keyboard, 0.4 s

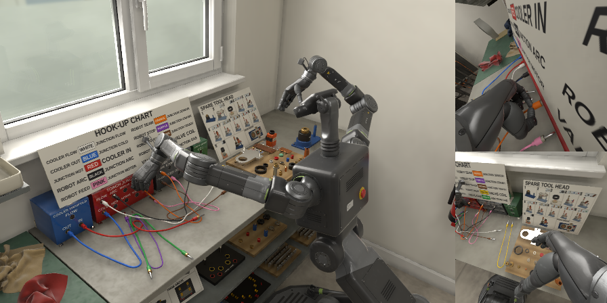R 299 643 1652, -14 79 -60, -71 34 62, 96, tips 15 -12 123, 21 106 124, 4 106 125, -13 107 122, -28 104 102. L -336 897 1335, -13 98 11, 64 0 77, 0, tips 17 -38 106, 19 -53 109, 7 -45 62, -10 -43 55, -22 -42 51. Base. Camera 974, 1 47 88, 100 -2 0

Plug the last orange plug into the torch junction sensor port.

R> d1 s1 L> a3 w2
